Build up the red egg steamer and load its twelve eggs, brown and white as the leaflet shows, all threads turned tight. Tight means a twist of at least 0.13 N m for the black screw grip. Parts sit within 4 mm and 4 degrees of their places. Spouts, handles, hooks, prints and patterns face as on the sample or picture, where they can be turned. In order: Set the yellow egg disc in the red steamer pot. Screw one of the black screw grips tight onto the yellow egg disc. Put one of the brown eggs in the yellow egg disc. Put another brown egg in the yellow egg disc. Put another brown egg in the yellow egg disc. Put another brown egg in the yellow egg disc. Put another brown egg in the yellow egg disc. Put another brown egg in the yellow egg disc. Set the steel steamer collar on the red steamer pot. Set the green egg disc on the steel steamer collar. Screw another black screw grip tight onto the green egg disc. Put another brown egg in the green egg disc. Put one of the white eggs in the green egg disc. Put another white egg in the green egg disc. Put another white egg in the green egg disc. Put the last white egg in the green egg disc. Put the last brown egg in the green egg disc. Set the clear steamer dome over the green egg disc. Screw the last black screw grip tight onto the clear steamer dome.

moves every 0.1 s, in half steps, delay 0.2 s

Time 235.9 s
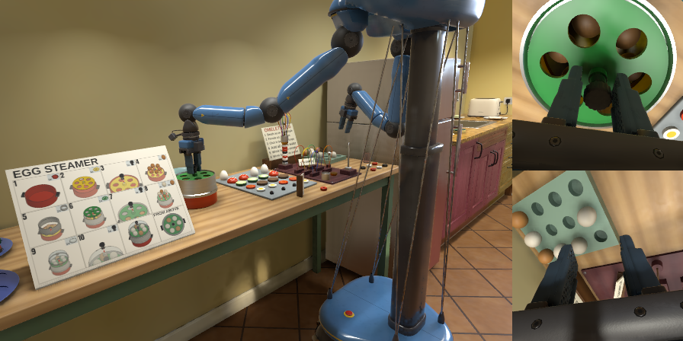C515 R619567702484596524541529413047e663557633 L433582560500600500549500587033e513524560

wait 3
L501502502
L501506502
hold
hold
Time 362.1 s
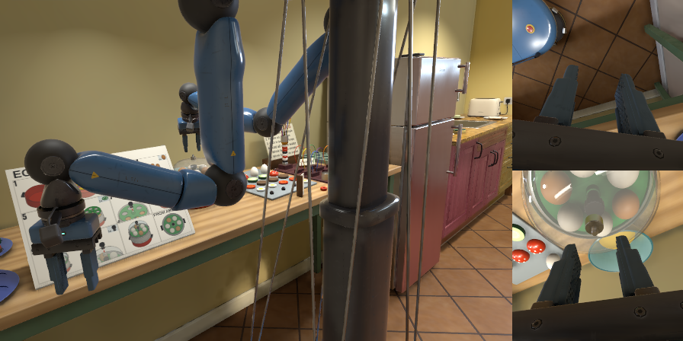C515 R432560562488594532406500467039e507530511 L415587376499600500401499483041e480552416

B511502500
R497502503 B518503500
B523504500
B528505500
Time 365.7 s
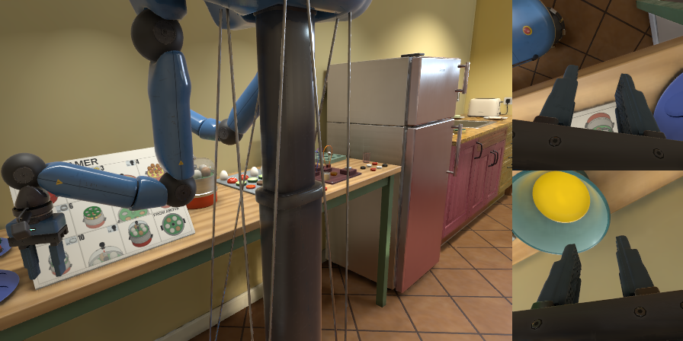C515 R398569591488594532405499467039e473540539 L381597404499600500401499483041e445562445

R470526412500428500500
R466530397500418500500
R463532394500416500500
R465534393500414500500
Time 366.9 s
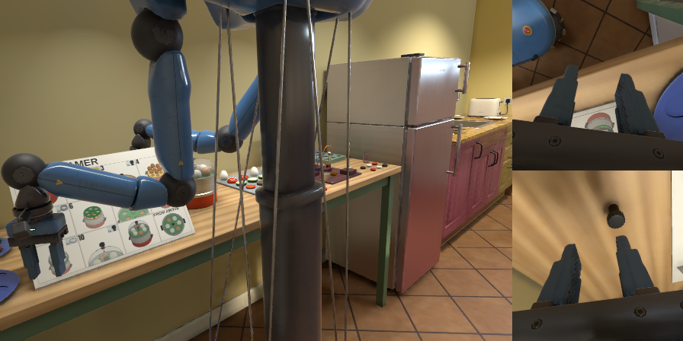C515 R378589529470594484547500412039e474544524 L381597404499600500401499483041e445562445

R498536486498460501500
R502518496500480503500
R502504499
R503500500500500500500
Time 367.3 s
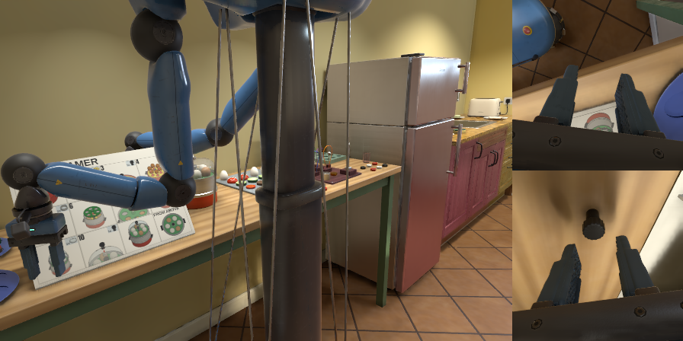C515 R376600519481594471583499444039e466538523 L380597404499600500401499483041e445562445

hold
R498500501
R497510503
R498522504
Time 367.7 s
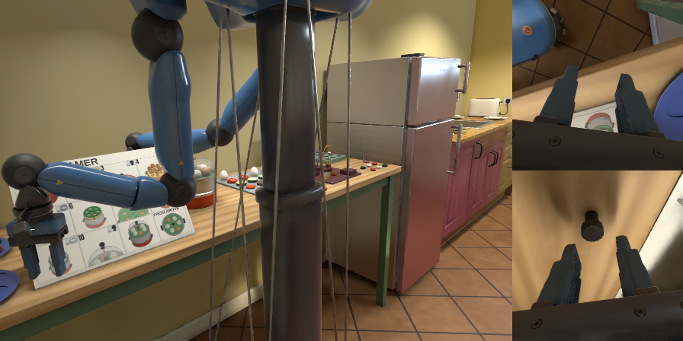C515 R376600519481594471584500446039e466538523 L381597404499600500401499483041e445562445

R500534503
R500538500500500500491
R500532500
R500522500
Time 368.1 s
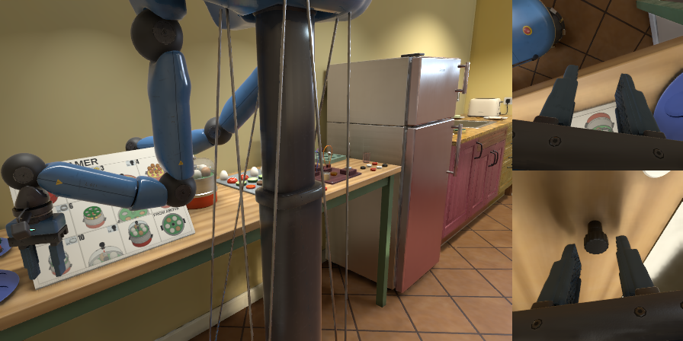C515 R376605520481594471584500446039e465537524 L381597404499600500401499483041e445562445

R500510500
hold
hold
R503500500502500499470
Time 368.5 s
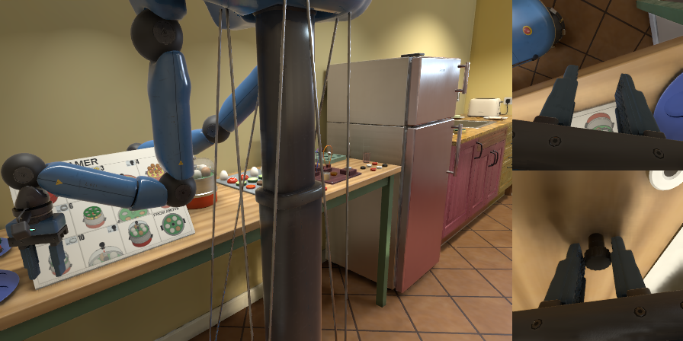C515 R376610520481594471584500446030e463535524 L381597404499600500401499483041e445562445

hold
R500500500500500500500
hold
hold
hold
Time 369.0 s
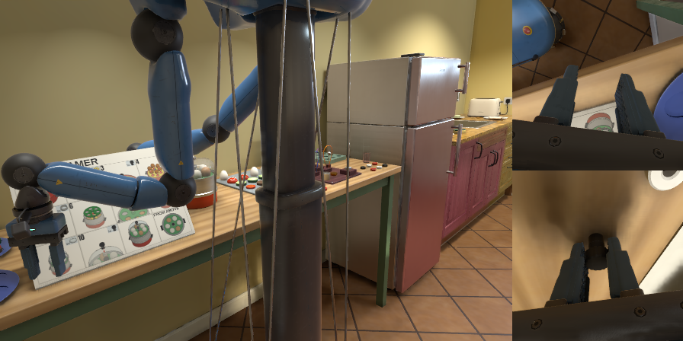C515 R376610520481594471584500446023e463535524 L381597404499600500401499483041e445562445

R501482502500504500500
R502460506500508500500
R505436524500518500500
R510418545500526500500
R517418565500530500500
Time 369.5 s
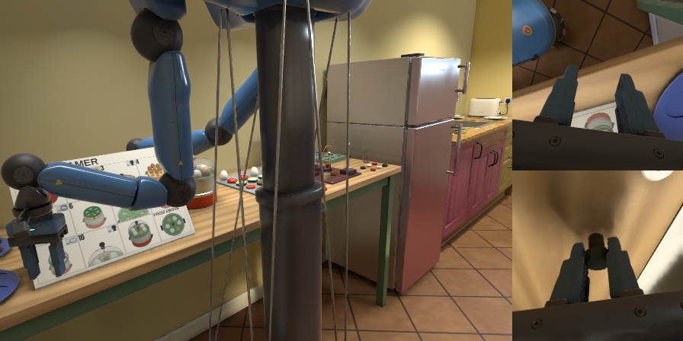C515 R376604521480594472581500442023e465537524 L381597404499600500401499483041e445562445

R521428582500530500500
R524434591499530498500
R525436592499530498500
R524436591500528500500
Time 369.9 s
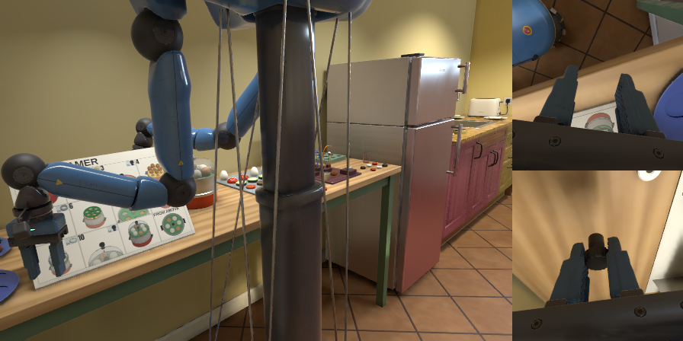C515 R380587537474594478566500425023e472542528 L381597404499600500401499483041e445562445

R522436589502528499500
R524436591502528499500
R525436590500528500500
R525438590500530500500
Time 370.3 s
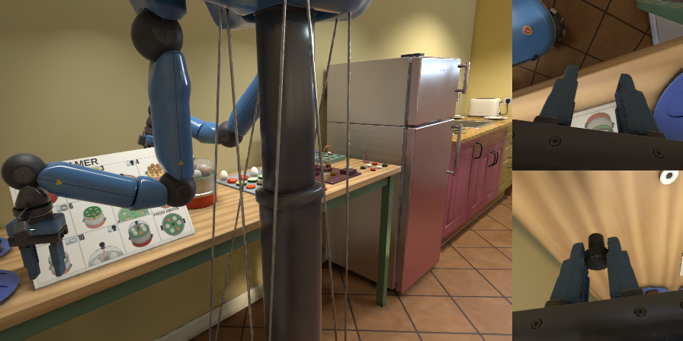C515 R385574554470594483550500413023e473541535 L381597404499600500401499483041e445562445

R523442584500528500500
R518456564500520500500
R511470540502512499500
R505486517502506499500
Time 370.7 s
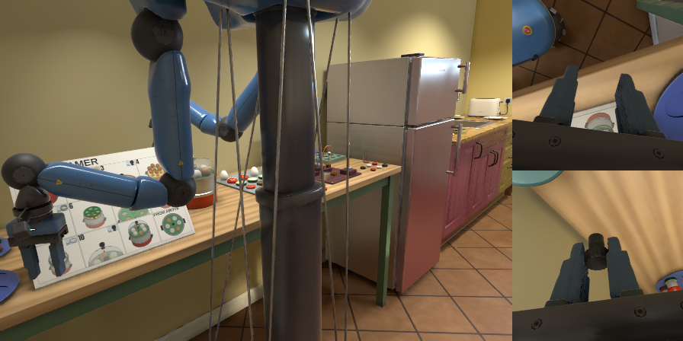C515 R391559576467594490527500404023e473538544 L381597404499600500401499483041e445562445

hold
hold
R500500500
B499500500
